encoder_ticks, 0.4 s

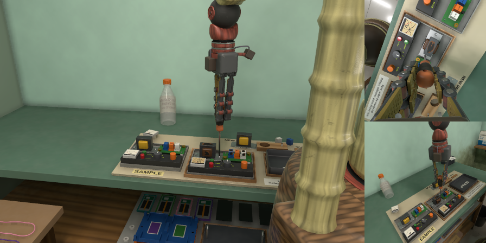R joints -11 15 36 93 0 35 -85, 556 101 1053, -1 0 -100, 99 11 -1, 25. Torso joints 395. Base. Camera -277 392 1375, 91 -19 -37, -21 -98 -1
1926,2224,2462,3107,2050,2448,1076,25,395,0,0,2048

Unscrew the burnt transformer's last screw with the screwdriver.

1924,2214,2460,3114,2044,2450,880,16,395,0,0,2048
